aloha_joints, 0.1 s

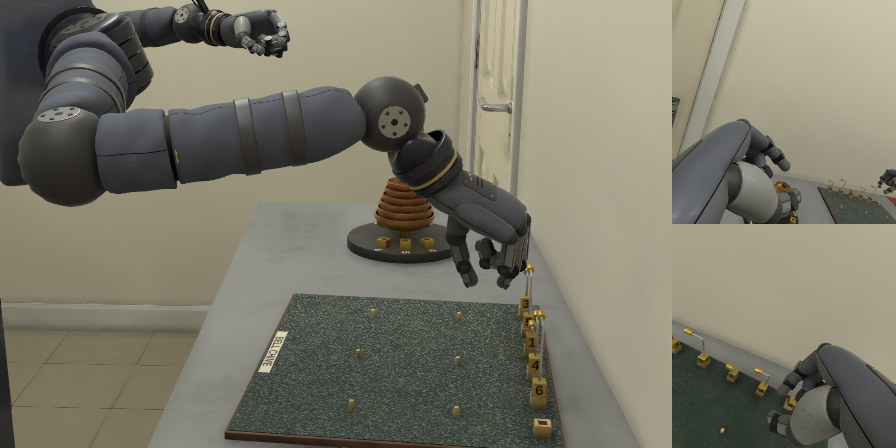R joints 112 116 -103 95 84 -58 19, 357 -667 139, 15 20 -97, 82 -58 1, 9, tips 15 30 124, 15 64 126, 7 44 74, -10 40 66, -22 39 59. L joints 68 70 -66 130 117 -14 31, 435 70 311, -14 -92 -36, -91 27 -33, 11, tips 15 -28 124, 15 -65 126, 6 -43 74, -10 -40 67, -21 -39 59. Torso joints 696. Base. Camera -248 -1460 491, 45 85 -29, 88 -47 0
[1.189, 1.230, -1.153, 2.261, 2.045, -0.242, 0.539, 0.12, 0.015, -0.028, 0.124, 0.015, -0.065, 0.126, 0.006, -0.043, 0.074, -0.010, -0.040, 0.067, -0.021, -0.039, 0.059, 1.947, 2.024, -1.789, 1.657, 1.464, -1.014, 0.331, 0.10, 0.015, 0.030, 0.124, 0.015, 0.064, 0.126, 0.007, 0.044, 0.074, -0.010, 0.040, 0.066, -0.022, 0.039, 0.059, 0.696, 0.000, 0.000, 0.000]

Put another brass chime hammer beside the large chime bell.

[1.190, 1.229, -1.154, 2.259, 2.044, -0.242, 0.540, 0.12, 0.015, -0.029, 0.124, 0.015, -0.065, 0.125, 0.006, -0.044, 0.074, -0.010, -0.040, 0.066, -0.021, -0.039, 0.059, 1.984, 2.009, -1.866, 1.439, 1.639, -0.959, 0.105, 0.09, 0.015, 0.030, 0.124, 0.016, 0.063, 0.126, 0.007, 0.044, 0.074, -0.009, 0.040, 0.066, -0.021, 0.039, 0.059, 0.695, 0.000, 0.000, 0.000]
